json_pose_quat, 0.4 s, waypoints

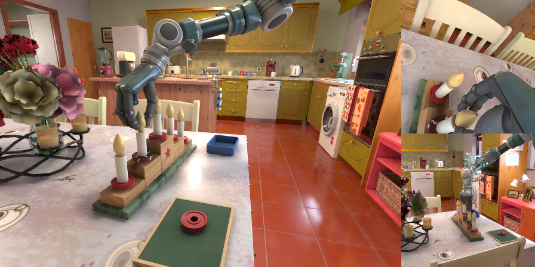R 518 -183 170, 0 0 -100, 57 82 0, 18, tips 16 28 124, 25 60 126, 7 61 125, -10 43 56, -22 42 51. Base. Camera 314 284 297, 11 -95 -30, -99 -13 2
{"arm": {"position": [0.518, -0.183, 0.170], "rotation": [0.000, -0.299, -0.954, 0.001], "gripper": 0.018, "thumb": [0.016, 0.028, 0.124], "index": [0.025, 0.060, 0.126], "middle": [0.007, 0.061, 0.125], "ring": [-0.010, 0.043, 0.056], "little": [-0.022, 0.042, 0.051]}, "base": [0.000, 0.000, 0.000]}

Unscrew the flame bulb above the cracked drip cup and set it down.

{"arm": {"position": [0.518, -0.182, 0.170], "rotation": [-0.001, 0.075, -0.997, -0.004], "gripper": 0.003, "thumb": [0.016, 0.042, 0.120], "index": [0.023, 0.052, 0.123], "middle": [0.006, 0.057, 0.123]}}
